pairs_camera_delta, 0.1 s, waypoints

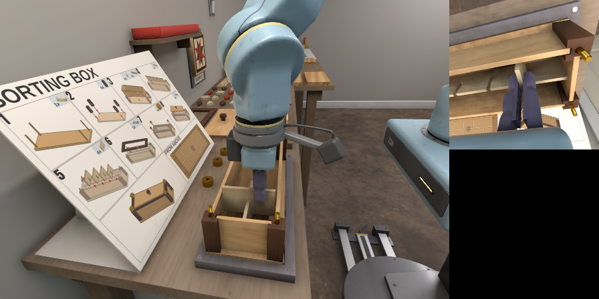R 53 65 373, 7 89 45, -22 46 -86, 4. Base. Camera 297, -7 -89 -46

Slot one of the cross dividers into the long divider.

position x=+0 y=+0 z=+0 rotation rx=+0.1 ry=+0.4 rz=+0.4 grip=-4 | base forward=+0 left=+0 turn_left=+0.0
